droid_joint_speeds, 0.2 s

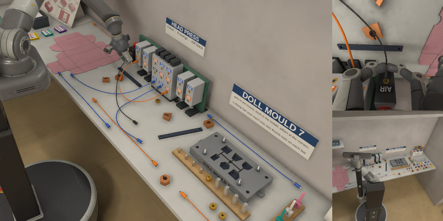R joints -48 57 -32 97 -119 -29 74, 644 235 76, 25 3 -97, -12 99 0, 0, tips 0 -14 159, 30 126 155, 0 6 161, -30 127 155. Torso joints 867. Base. Camera -28 -1224 1107, 42 62 -66, 86 -51 6

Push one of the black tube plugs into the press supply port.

[-0.04, -0.03, -0.04, 0.01, -0.02, -0.04, 0.05, 1.00, 0.000, 0.000, 0.000, 0.000, 0.000, 0.000, 0.000, 0.000, 0.000, 0.000, 0.000, 0.000, 0.000, 0.000, 0.000, 0.00]
